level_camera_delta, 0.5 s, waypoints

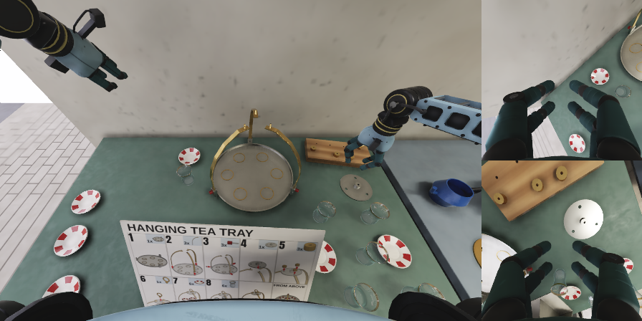R 393 475 371, -3 100 -2, 81 1 -59, 30, tips 19 -23 131, 19 23 131, -19 23 131, -19 -23 131. L -327 225 450, 0 77 64, 71 45 -54, 21, tips 19 18 131, 19 -18 131, -19 -18 131, -19 18 131. Base. Head 0 52. Camera 634, 0 79 61, 100 0 0

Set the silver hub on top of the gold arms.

R560604467502495496499i500500500m500500500r500500500 L500500500500500500501t500500500i500499500m500499500r500500500 B500500500
